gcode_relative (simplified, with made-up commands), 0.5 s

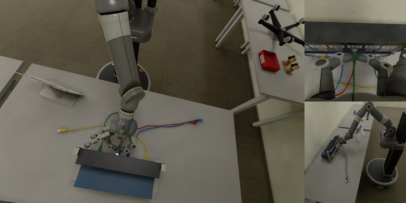R 755 121 150, 72 -8 -69, -10 -99 0, 8, tips 0 -18 158, 30 126 155, 0 13 161, -30 126 155. Base. Camera 801 164 820, -42 12 -90, -11 98 18

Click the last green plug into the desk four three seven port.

G91 G1 X-18.6 Y1.2 Z-5.3 A0.0 B0.0 C0.0 S15.9
M100 (thumb) 0.0 -1.8 0.0
M100 (middle) 0.0 2.9 0.1
